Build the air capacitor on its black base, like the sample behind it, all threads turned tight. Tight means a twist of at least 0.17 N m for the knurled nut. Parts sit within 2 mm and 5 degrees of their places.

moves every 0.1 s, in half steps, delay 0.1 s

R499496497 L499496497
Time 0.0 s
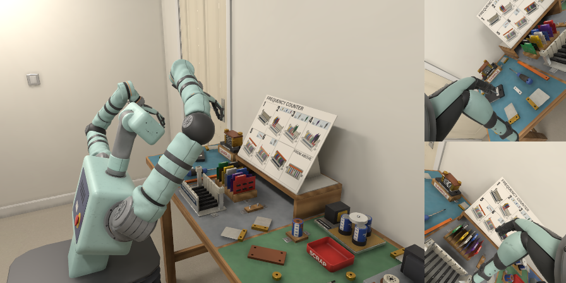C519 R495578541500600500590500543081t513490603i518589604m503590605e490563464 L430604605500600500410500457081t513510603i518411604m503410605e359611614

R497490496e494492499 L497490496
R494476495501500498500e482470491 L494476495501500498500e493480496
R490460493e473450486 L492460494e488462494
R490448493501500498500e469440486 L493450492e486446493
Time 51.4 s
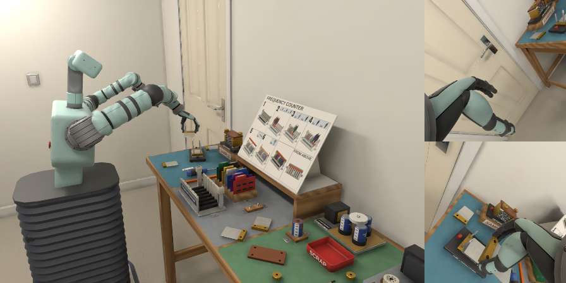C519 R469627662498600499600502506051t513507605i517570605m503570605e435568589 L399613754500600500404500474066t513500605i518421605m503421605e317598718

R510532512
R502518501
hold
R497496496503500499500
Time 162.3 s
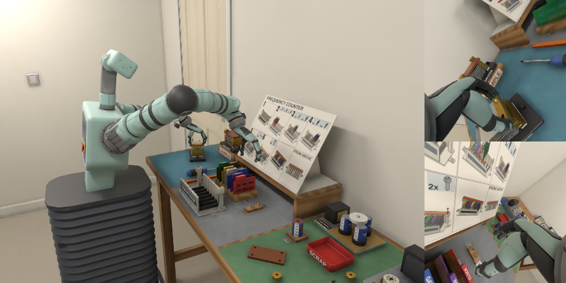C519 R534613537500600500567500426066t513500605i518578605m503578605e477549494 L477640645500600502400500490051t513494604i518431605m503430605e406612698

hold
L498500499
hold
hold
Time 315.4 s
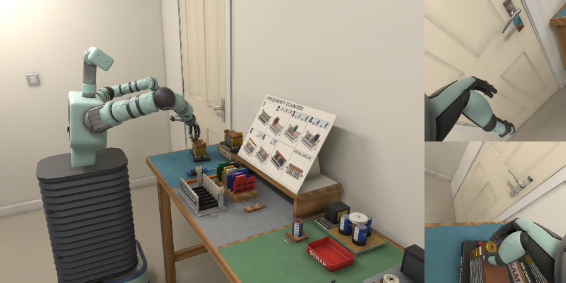C519 R472638664500600500551500586020t513522605i518556606m504554606e449565576 L419625788500600500409500458066t513500604i518422605m503421606e325596772

R499498497500566500500t501514496m500497498
R499498497500596500500t503514496i499491497m500495498
R500498500501608498500t503515495i499490496
R500498500499612497500t503516495i499489496m500495498
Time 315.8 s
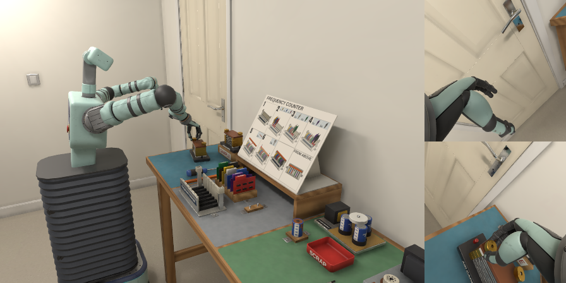C519 R472638664499600500592500538018t512524605i518555605m504554605e450563586 L419625788500600500409500457066t513500604i518422605m503421606e325596772

R501496498498614499500
R499496497500614500500i499490497
R499496497500612500500
R500496496498612499500
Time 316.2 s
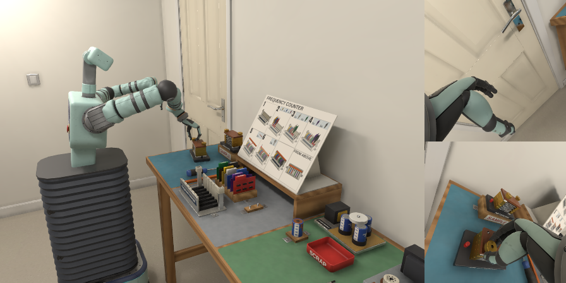C519 R472638664500600501589501455018t512523605i518555605m503553605e448562606 L419625788500600500409500457066t513500604i518422605m503421606e325596772

R500496496498612499500
R499496497500614500500
R498498495500614500500
R498498495500612500500t504518494
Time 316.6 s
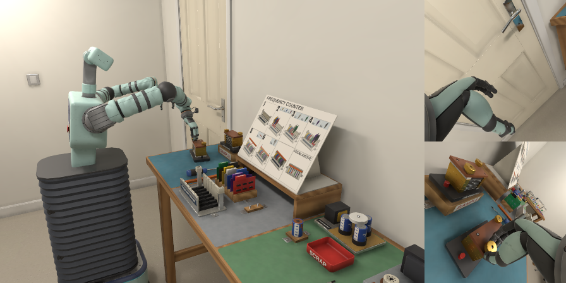C519 R472638664500600500525500403018t512523605i518554605m503553604e445568621 L419625788500600500409500457066t513500604i518422605m503421606e325595772

R497496496500612500500
R497496496502612501500
R497496496502612501500
R497498496502612501500
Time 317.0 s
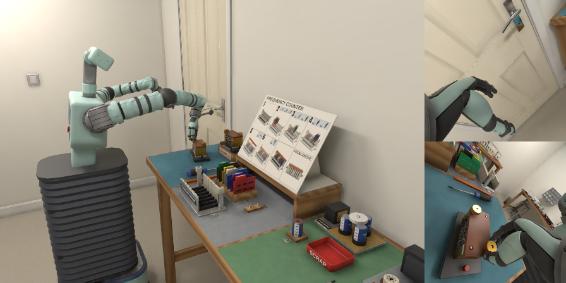C519 R472638664500600500443500418018t512524604i518555605m503553605e445577626 L419625788500600500409500457066t513500604i518422605m503421606e325595772

R497498496502612501500e520552465
R496498494502612501500
R496498494500612500500
R496498495500614500500
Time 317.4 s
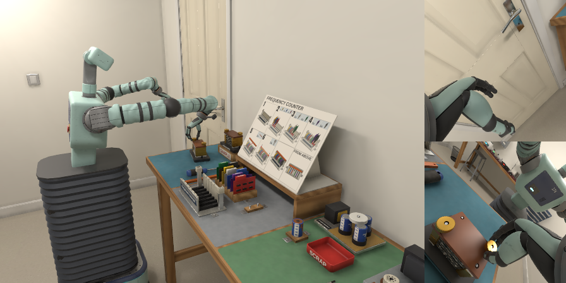C519 R472638664501600499401501488018t512524604i518555605m503553604e451587613 L419625788500600500409500458066t513500604i518422605m503421606e325595772

R496498495502614501500
R497498496504614500500
R497498496504614500500t505517495m500497499
R497496496504614500500
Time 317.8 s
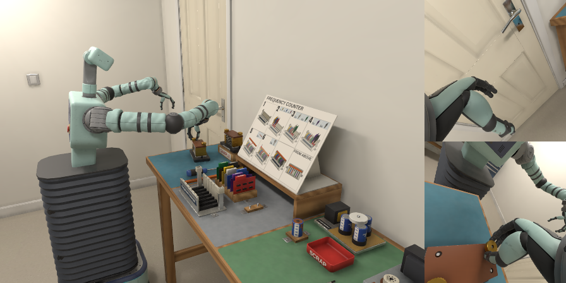C519 R472638664501600499426502567018t512524604i518555605m503553604e454599589 L419625788500600500409500458066t513500604i518422605m503421606e325595772

R497496496503614499500
R498496499504606502500
R498496499504564500500
R496496498503522499500
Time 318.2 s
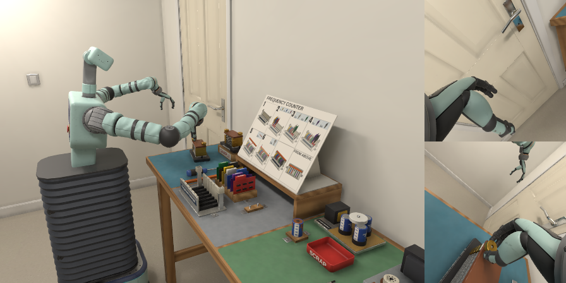C519 R472638664500600499487501599018t514524604i518556605m503554605e451606574 L419625788500600500409500458066t513500604i518422605m503421606e325595772

hold
Rt502511497i499492498m501497499
Rt502509498i499494499m500498500
R498496499502498501500t501503500i500498500m500499500
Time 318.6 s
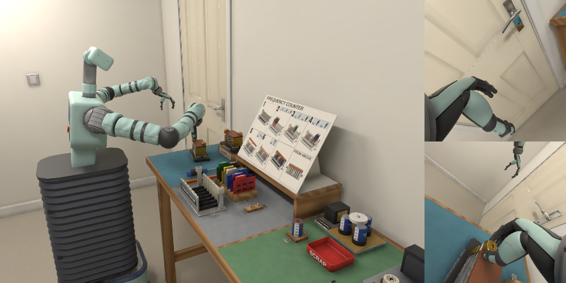C519 R472638664500600500489500599019t513524604i517556605m503554605e451606574 L419625788500600500409500458066t513500604i518422605m503421606e325595772

R498496499500494500500t501500500i501500500m499500500
R498498499500482500500t500499500i500501500m500501500
R498498499500464500500t500499499i500502499m500502499
R498498499500434500500t500498500i500503500m500503500
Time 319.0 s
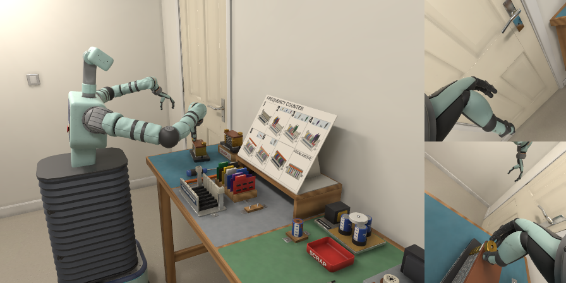C519 R472638664500600500474500597022t513521605i518557605m503555605e452605576 L419625788500600500409500457066t513500604i518422605m503421606e325595772

R498498499500406500500t500497500i500504500m500504500
R498496499500394500500t500497500i500502500
R496496498501392498500m500503500
R496496498501390498500
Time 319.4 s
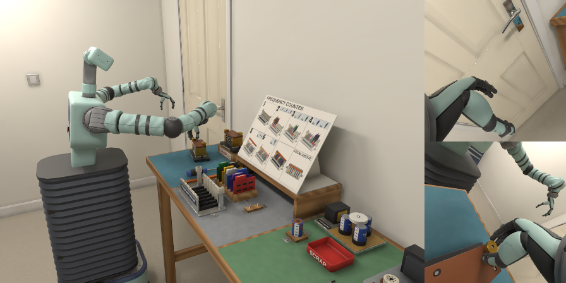C519 R472638664500600500415500552028t513519605i518560605m503559605e454596593 L419625788500600500409500457066t513500604i518422605m503421606e325596772

R497496496498390499500
R497496496498392499500
R497496496499392497500
R497496496499392497500t499500500
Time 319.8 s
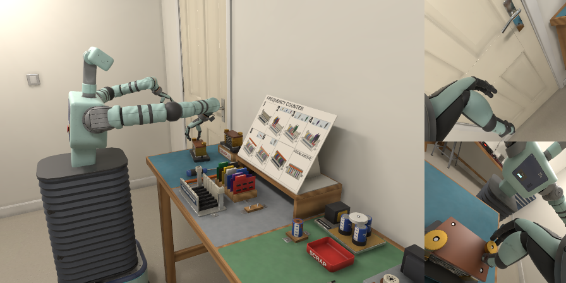C519 R472638664500600501404500473029t514518604i518560605m503560605e450585617 L419625788500600500409500457066t513500604i518422605m503421606e325595772

R498496495499392497500m501501500
R498496495499390497500
R497498492498390499500
R496498494498390499500
